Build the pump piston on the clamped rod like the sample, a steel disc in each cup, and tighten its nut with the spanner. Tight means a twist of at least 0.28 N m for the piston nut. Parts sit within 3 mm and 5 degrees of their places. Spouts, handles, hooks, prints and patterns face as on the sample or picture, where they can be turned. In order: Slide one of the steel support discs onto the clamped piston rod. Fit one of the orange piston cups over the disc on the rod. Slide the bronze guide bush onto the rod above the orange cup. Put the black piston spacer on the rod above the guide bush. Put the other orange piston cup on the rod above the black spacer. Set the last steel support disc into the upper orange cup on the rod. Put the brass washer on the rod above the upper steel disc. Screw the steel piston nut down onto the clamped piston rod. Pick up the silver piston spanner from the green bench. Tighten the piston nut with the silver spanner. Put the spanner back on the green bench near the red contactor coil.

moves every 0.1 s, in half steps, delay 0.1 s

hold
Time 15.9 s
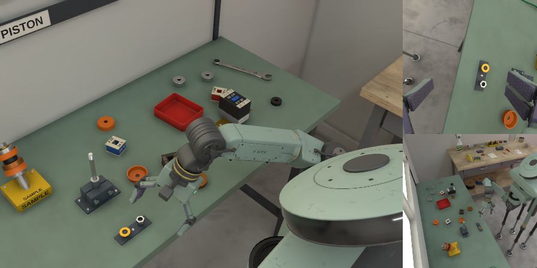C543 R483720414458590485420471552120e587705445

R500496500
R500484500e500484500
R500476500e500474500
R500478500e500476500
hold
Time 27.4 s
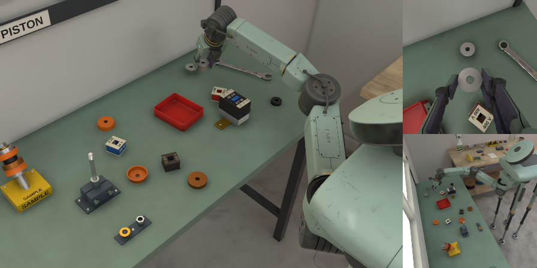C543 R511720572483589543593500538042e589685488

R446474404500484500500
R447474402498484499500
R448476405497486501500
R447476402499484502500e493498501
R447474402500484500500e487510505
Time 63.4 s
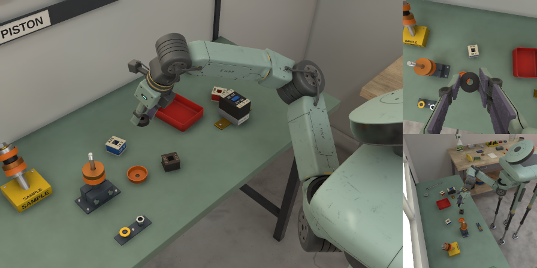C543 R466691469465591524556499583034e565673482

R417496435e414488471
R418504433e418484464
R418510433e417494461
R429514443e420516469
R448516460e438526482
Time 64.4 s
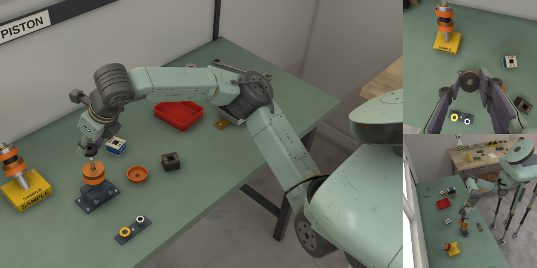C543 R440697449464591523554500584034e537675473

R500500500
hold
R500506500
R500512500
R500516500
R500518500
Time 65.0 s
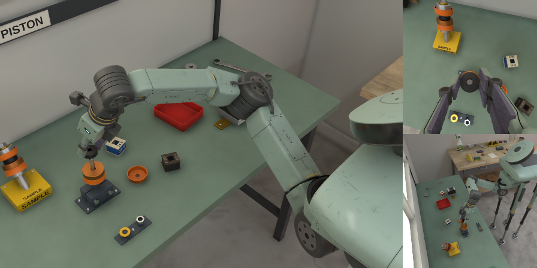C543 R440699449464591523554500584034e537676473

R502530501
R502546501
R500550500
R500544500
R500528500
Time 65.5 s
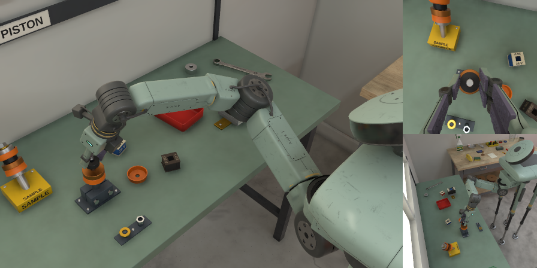C543 R440710449464591523554500584034e538681476

R500520500
hold
R500502500500500500516
hold
hold
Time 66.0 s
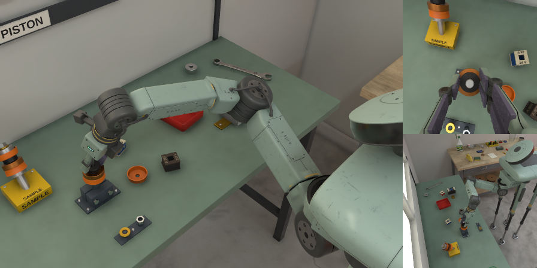C543 R440712449464591523554500584036e538682477

hold
hold
hold
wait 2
R503488497500500500526
R509476495
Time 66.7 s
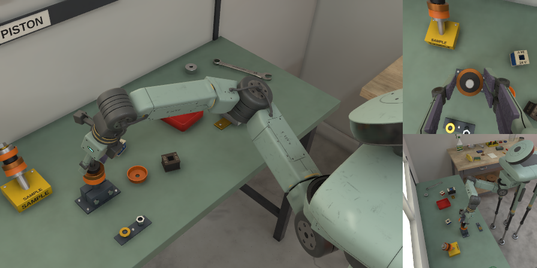C543 R440711449464591523554500584051e538682477

R524460484
R541454476
R551458479
R551476489
R545508513501498498500e535514524
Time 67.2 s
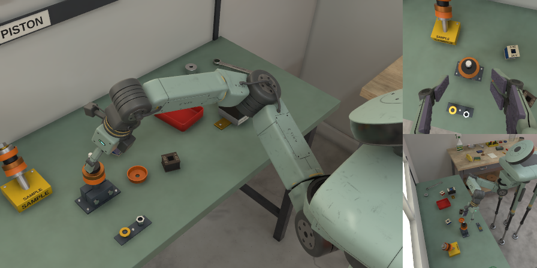C543 R451702444464590523554500584076e544676477

R539536537499496497500
R537558555498496499500
R539568565498496499500
R540570568499496497500
R537570566499496497500
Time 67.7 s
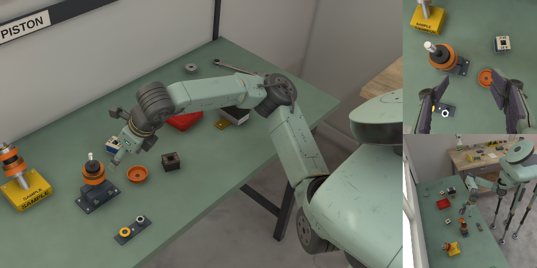C543 R460714457464591521551500586076e555685485

R531574553501496498500
R523572538
R510554517
R504534506
R500516500
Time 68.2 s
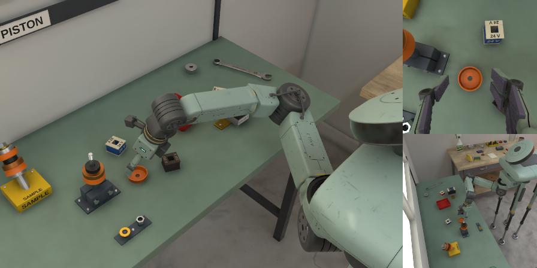C543 R466732467464591521549499587076e568698491

R500504500
hold
hold
R500510500
R500522500
R502530501497500501500
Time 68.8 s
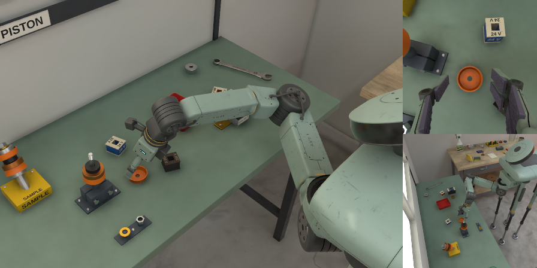C543 R467734467465591521549499587076e568699492

R502530501e505528504
R500526500500500500500
R500522500
R500512500
hold
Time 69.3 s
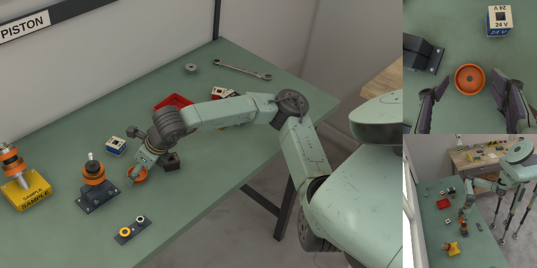C543 R467741467464591520549500587076e569703492

hold
R500500500500500500474
hold
hold
hold
hold
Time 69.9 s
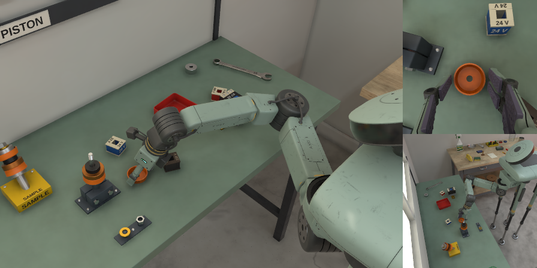C543 R467741467464591520549500587063e569703492

hold
hold
hold
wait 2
R500488500
R500470500
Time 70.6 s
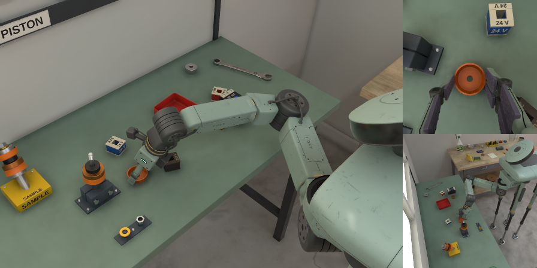C543 R467741467464591520549500587055e569703492

R498444499
R495424496
R489406491500496500500
R480400485500494500500
R470400478500492500500
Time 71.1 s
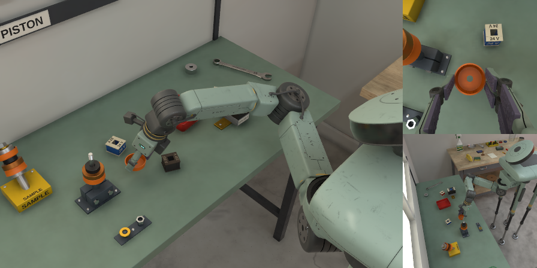C543 R465722466464591520548500588055e564692489

R462404472500490500500
R459406469500490500500
R455412467500490500500
R445434461502492501500e437466464
R438458453
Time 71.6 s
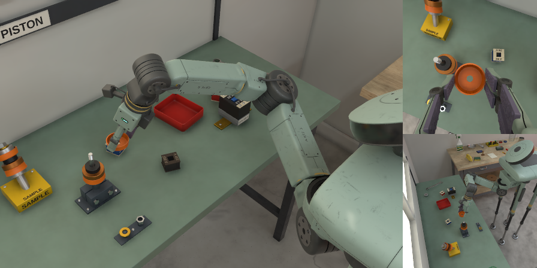C543 R454697458463592516540500592055e549679481

R439486454501498503500
R450504460
R470518478499500502500
R486522492
R498516499
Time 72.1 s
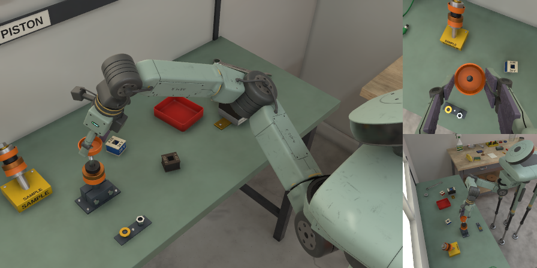C543 R442696449462591516539500592055e539677475

hold
hold
hold
R500506500
R500512500
R500514500
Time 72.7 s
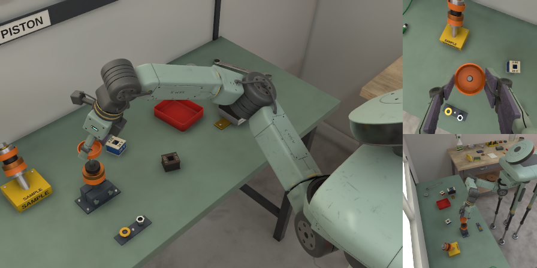C543 R442698448462591516539500592055e539678476

R500516500
R500524500
R500532500
R500534500
R500532500
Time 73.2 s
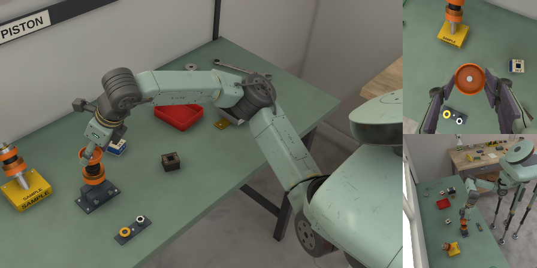C543 R442703449462591516539500592055e540680477

R500524500
R501516498
R500508500
R500504500500500500514
hold
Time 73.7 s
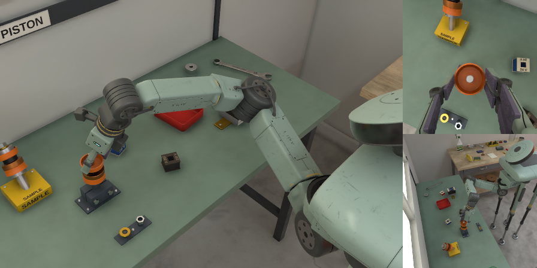C543 R442709448462591516539500592055e540683479

hold
hold
R500498500
hold
hold
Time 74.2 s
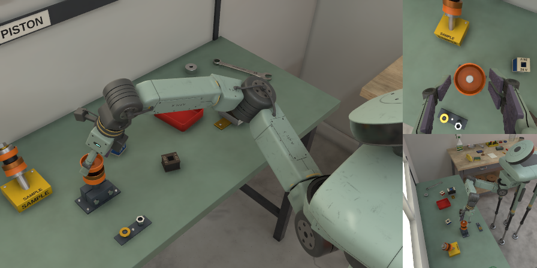C543 R442709448462591516539500592069e540683479

hold
R500486500500500500495
R500470500
R500446500
R500432500
R500440500
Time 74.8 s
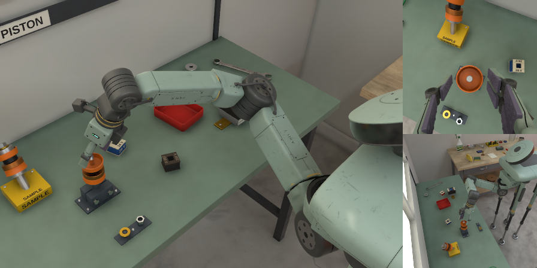C543 R442701449462591516539500592065e540680477

R500460500
R500482500
hold
hold
hold
B504500500
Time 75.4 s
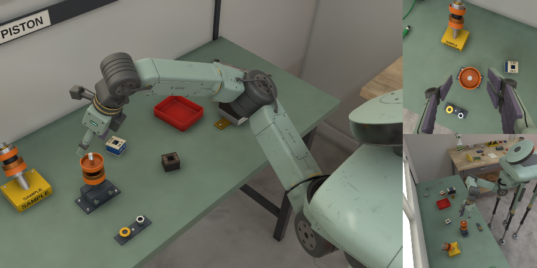C543 R442693448462591516539500592064e539675474

B515499500
B530498500
B543497500
R496504505 B553497500
B556496500
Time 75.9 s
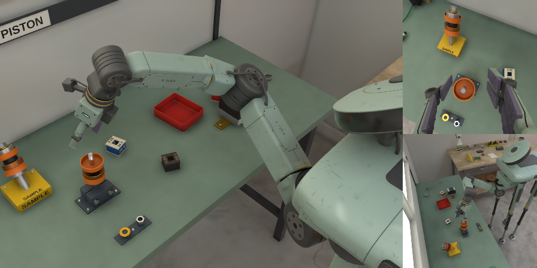C543 R433694459462591516539500592065e528675487

B556496500
B548497500
B537498500
B521498500
hold
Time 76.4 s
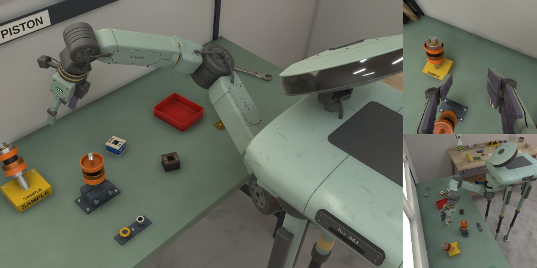C543 R415694479462591515539500592065e513675505

hold
hold
hold
hold
hold
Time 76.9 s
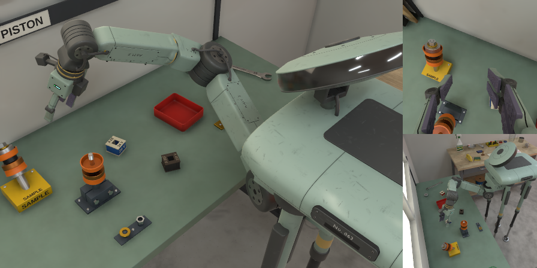C543 R416694479462591516539500592065e513675505

hold
hold
R507502510500502500500
R516506522498504499500
R533510545496510498500
R546516564497514497500
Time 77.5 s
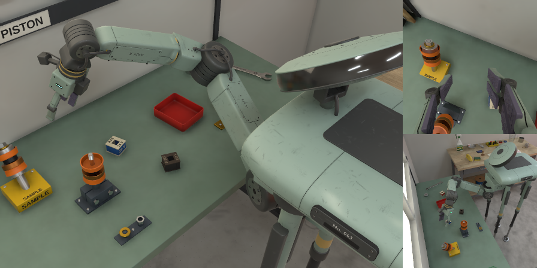C543 R418694483463591516541501591064e517676508

R556518577497516497500
R560520583495516496500
R562522588495518496500
R561522586495518496500
R561522586496518494500e556522522
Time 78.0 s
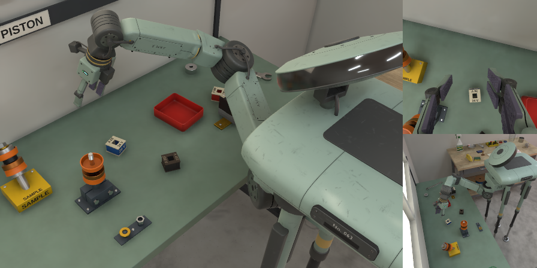C543 R434700504468593518555503584064e534681516

R561520586498518495500e553522519
R561522586497518497500
R562522584495518496500
R563522586496518494500
R561520586496518494500
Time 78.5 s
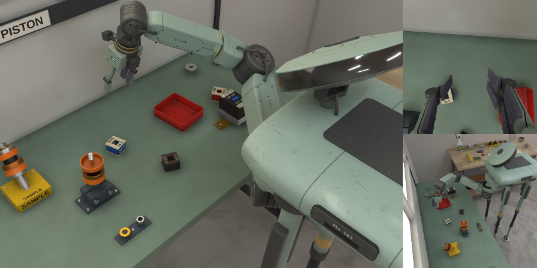C543 R451706528475595519568504573065e549686520

R561520586497518497500
R563522586497518497500
R563522586495518496500
R562522588496518494500
R563522586498518495500e525516502
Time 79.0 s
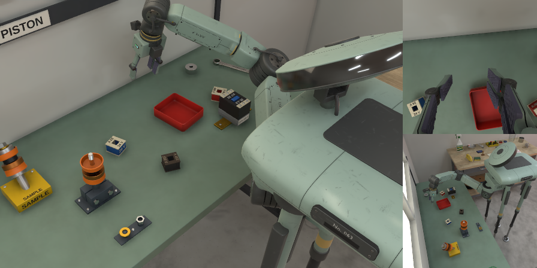C543 R468711551482597518580504561065e560690521

R561522586497518497500
R561522586497518497500
R561522586497518497500
R561522586497518497500
R563522586498518495500
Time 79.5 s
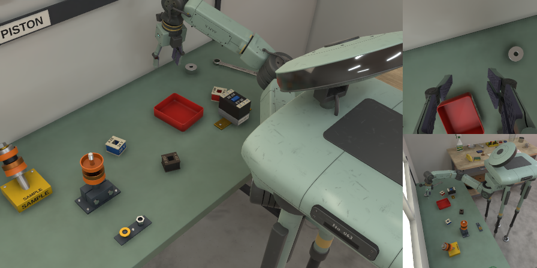C543 R485717574488598517589503546065e564693521

R560522583498518495500
R555520579497518497500
R542516560497516497500
R531514544498514495500
R521524533
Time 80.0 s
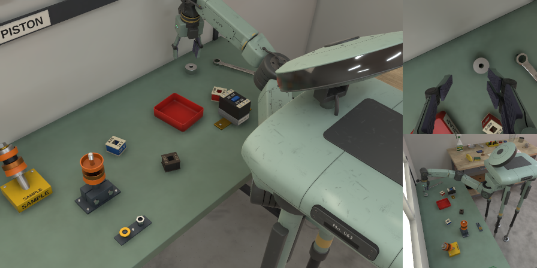C543 R499723594494599514595501531065e559693522

R517536527
R512538518
R504530506
R500516500
R500504500
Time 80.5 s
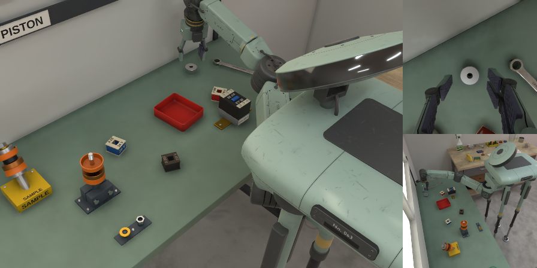C543 R503731599496599515595500530065e560696522

hold
hold
R501510498
R501520498500502500500
R501528498
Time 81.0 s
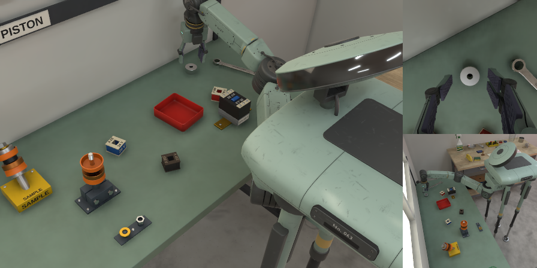C543 R503733599496599515596500529065e561698522

R499530497
R499526497
R501520498
hold
R500504500
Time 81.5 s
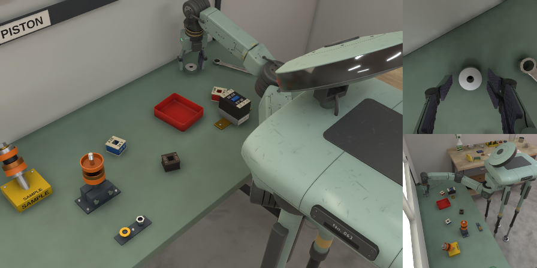C543 R503739598496599515596500529065e563700523

hold
R500500500500500500468
hold
R500500500
hold
hold
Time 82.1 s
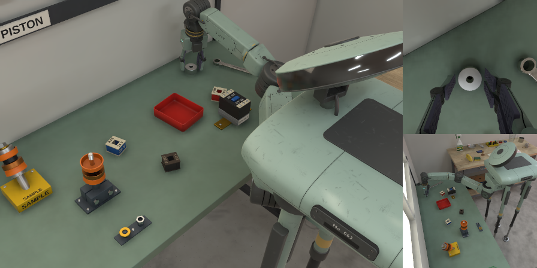C543 R503739598496599515596500529045e563701523

hold
hold
R500500500500500500491
hold
hold
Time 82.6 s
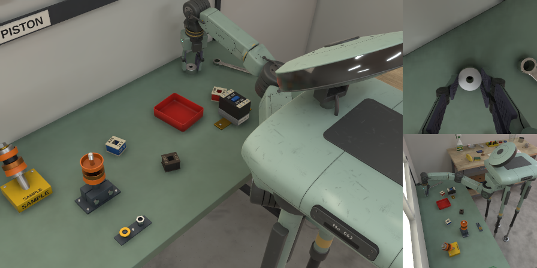C543 R503739598496599515596500529040e563701523

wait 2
R500488500
R500472500
R498442495
R497420488
R489422471500496500500
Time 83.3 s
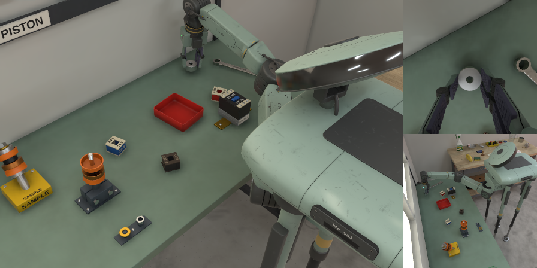C543 R503733598496599515596500529040e561698522

R481436453500492500500
R476454430500486500500
R470466415499482502500e537482490
R467476407499480502500e535480489
R464476402498480499500
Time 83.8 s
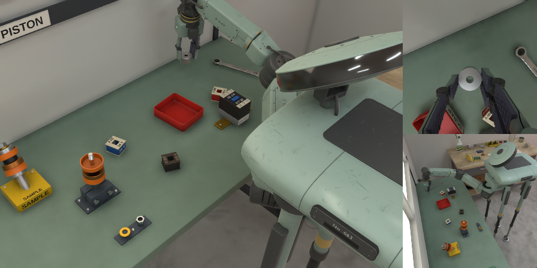C543 R497718583494599515593500538040e566690520

R463476401498482499500
R461476395497482501500
R462476396497480501500
R464476402500480500500
R462476398500480500500
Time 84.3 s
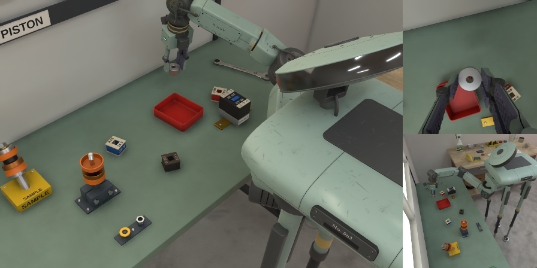C543 R486711553491599513583500555040e570685518

R463476399497482501500
R462476398497482501500
R462476398498480499500e471488501
R462474398500480500500
R461474395500480500500
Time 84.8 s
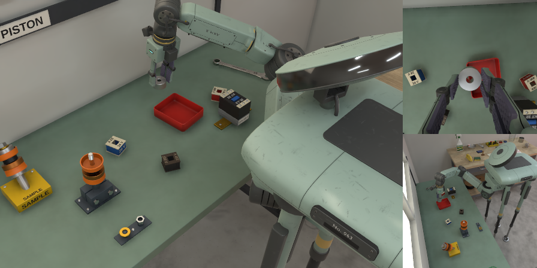C543 R476705527489599512572500569040e564680517

R462476398498482499500
R462476398497482501500
R462476398499480502500
R462476398500480500500
R462476398498482499500
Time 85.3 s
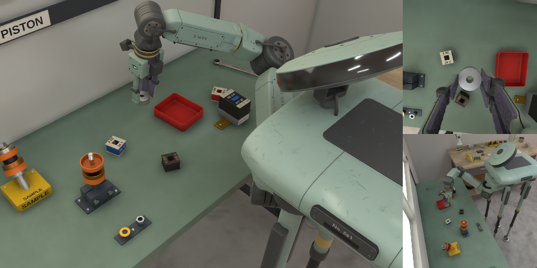C543 R466699499487599510559499581040e552673515

R463476401497482501500e432490490
R464476402499480502500e427494488
R463476401500480500500e428484480
R465478406500480500500
R469482412499482502500
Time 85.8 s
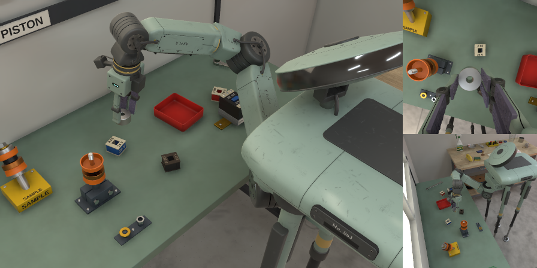C543 R455693472486599507544499590040e533668509

R469486412499488502500
R467490411e435484465
R471498422e437494468
R476508439
R487516464
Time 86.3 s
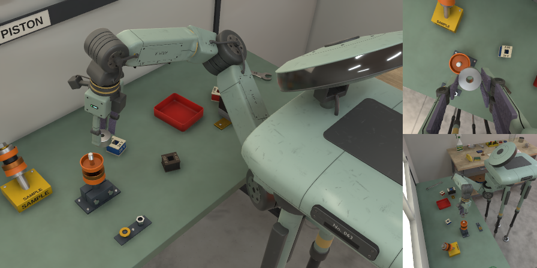C543 R447691450485599507537499593040e518664501

R496520485
R499514497498500499500
hold
hold
hold
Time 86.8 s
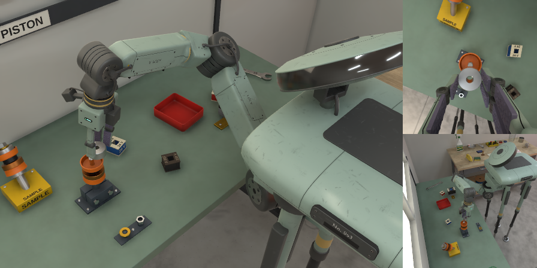C543 R446695447486599506537500593040e517665501

R491500505
R481502509
R475504511
R475506511
R486508507
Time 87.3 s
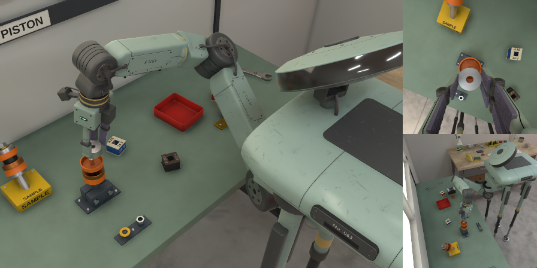C543 R441695449486599506537500593040e515666500

R497512501
R500512500
R500510500
hold
hold
